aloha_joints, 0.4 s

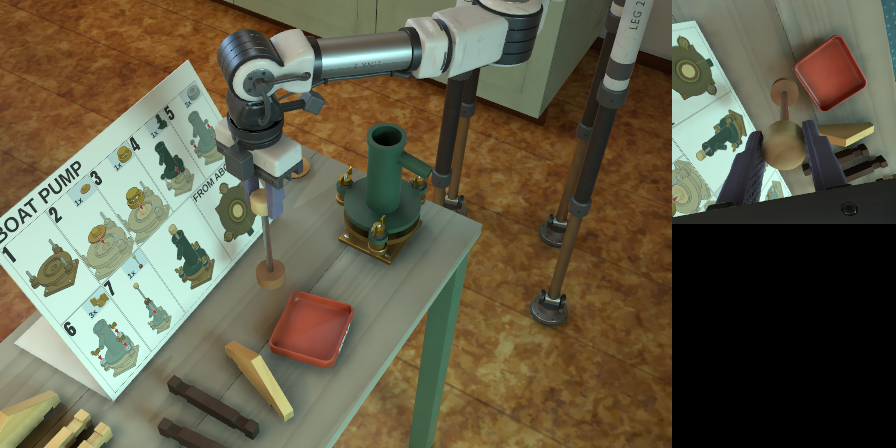R joints 3 99 88 49 85 98 152, 838 -315 983, 0 1 -100, 41 91 1, 33. Torso joints 617. Camera 1557 1 1787, -65 -19 -74, -29 96 0
[0.056, 1.728, 1.530, 0.852, 1.488, 1.711, 2.652, 0.30, 0.617]

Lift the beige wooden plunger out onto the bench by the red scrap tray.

[0.066, 1.654, 1.566, 0.855, 1.523, 1.631, 2.646, 0.00, 0.617]
